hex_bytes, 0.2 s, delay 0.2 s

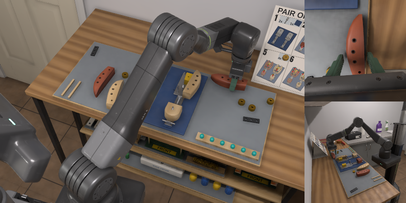R 315 954 865, 0 100 0, 31 0 95, 56. Base. Camera 993, 0 78 63, 100 0 0

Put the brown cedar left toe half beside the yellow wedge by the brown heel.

7FC8037FF805805800C01800800800
